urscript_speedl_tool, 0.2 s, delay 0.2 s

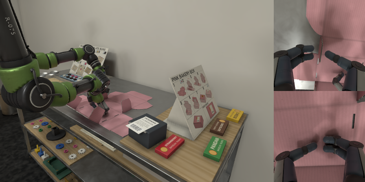R -189 463 864, 14 98 16, 75 0 -66, 13, tips 0 -14 125, 12 17 130, -12 15 126. L -207 383 1050, 13 98 15, 75 0 -66, 25, tips 0 22 129, 12 -21 130, -12 -21 130. Base. Camera 463, 1 35 94, 100 -2 0

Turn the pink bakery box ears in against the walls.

speedl(in_tool([0.000, 0.000, 0.000, 0.00, 0.00, 0.00]), a=5) # right
rq_move(216) # right
set_thumb([0.000, 0.000, 0.000]) # right
set_index([0.000, 0.000, 0.000]) # right
set_middle([0.000, 0.000, 0.000]) # right
speedl(in_tool([0.002, -0.001, 0.008, 0.00, 0.00, 0.00]), a=5) # left
rq_move(203) # left
set_thumb([0.000, 0.000, 0.000]) # left
set_index([0.000, 0.000, 0.000]) # left
set_middle([0.000, 0.000, 0.000]) # left
set_base([0.000, 0.000, 0.00])
